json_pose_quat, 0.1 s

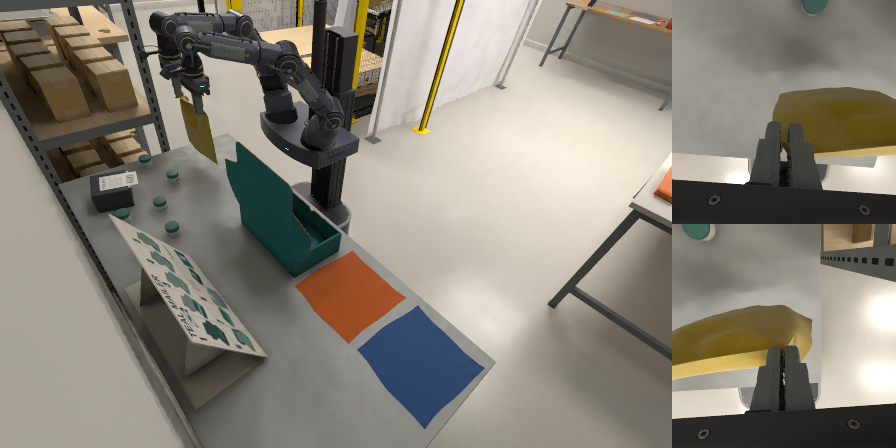R 566 -83 268, 0 0 -100, 1 -100 0, 2. L 571 90 273, 0 0 -100, 0 -100 0, 5. Base. Camera 1037 1215 885, -53 -49 -69, -74 67 10
{"right": {"position": [0.566, -0.083, 0.268], "rotation": [0.002, -1.000, -0.003, -0.002], "gripper": 0.002}, "left": {"position": [0.571, 0.090, 0.273], "rotation": [0.002, 1.000, 0.000, 0.000], "gripper": 0.005}, "base": [0.000, 0.000, 0.000]}

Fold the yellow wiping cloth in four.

{"right": {"position": [0.572, -0.085, 0.265], "rotation": [-0.002, -1.000, -0.001, -0.002], "gripper": 0.000}, "left": {"position": [0.577, 0.091, 0.271], "rotation": [-0.002, 1.000, 0.000, 0.001], "gripper": 0.007}}
